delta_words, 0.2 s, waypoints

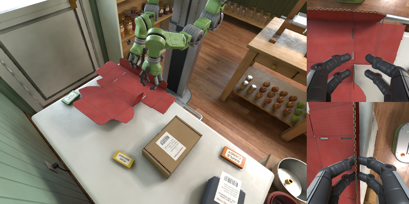R -77 680 760, -18 95 -26, 55 31 77, 0, tips 18 -7 146, 18 5 143, -18 5 143, -18 -7 146. L 13 634 575, -7 99 -9, 82 1 -57, 28, tips 18 22 146, 18 -22 146, -18 -22 146, -18 22 146. Base. Camera 1623, 4 81 59, 100 -5 0

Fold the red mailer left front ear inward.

R down 2 tipaway 0t500531479i500459466m500459466r500539470 L right 53 up 2 away 33 tipnear 1 close 1t500500500i500500500m500500500r500499500
